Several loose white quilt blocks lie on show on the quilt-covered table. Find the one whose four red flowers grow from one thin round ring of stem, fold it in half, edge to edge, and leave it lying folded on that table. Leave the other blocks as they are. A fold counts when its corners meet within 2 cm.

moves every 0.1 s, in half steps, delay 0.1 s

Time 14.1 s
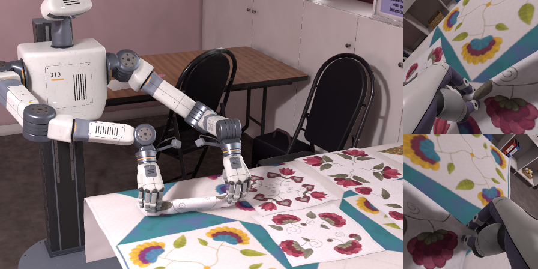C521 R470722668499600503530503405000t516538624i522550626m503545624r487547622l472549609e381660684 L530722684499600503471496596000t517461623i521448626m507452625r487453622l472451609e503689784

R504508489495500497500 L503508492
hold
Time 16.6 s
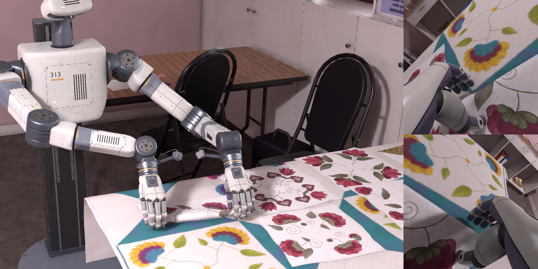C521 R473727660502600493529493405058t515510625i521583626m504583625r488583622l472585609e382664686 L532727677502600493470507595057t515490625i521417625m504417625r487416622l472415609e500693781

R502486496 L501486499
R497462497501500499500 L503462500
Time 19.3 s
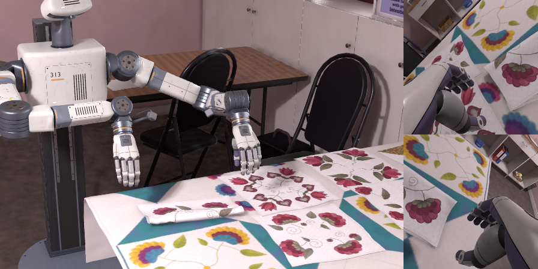C521 R450703683501600499530498404058t515510625i521583626m504583625r488583622l472585609e366653674 L538703708501600499470502595057t515490625i521417625m504417625r487416622l472415609e509679807

hold
hold
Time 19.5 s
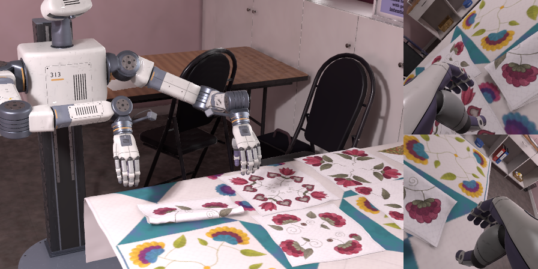C521 R450703683501600499530498404058t515510625i521583626m504583625r488583622l472585609e366653674 L538703708501600499470502595057t515490625i521417625m504417625r487416622l472415609e509679807

hold
hold
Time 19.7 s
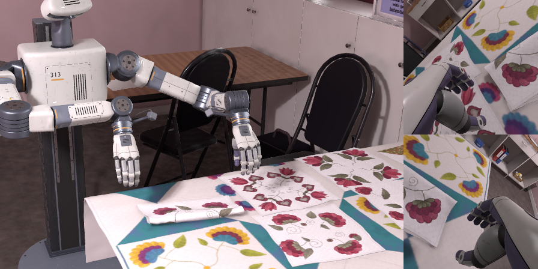C521 R451703683501600499530498404058t515510625i521583626m504583625r488583622l472585609e366653674 L538703708501600499470502595057t515490625i521417625m504417625r487416622l472415609e509679807

done
